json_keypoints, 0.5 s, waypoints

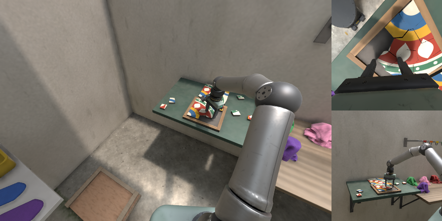R 641 -102 42, 0 0 -100, 89 46 0, 62. Camera 15 154 665, 72 4 -70, 5 -100 0
{"arm": {"points": [641.2, -101.8, 162.4, 604.8, -120.8, 42.4, 677.1, -82.9, 42.3]}}

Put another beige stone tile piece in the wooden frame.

{"arm": {"points": [717.2, 42.1, 182.8, 713.6, 8.6, 62.0, 749.7, 71.6, 65.3]}}
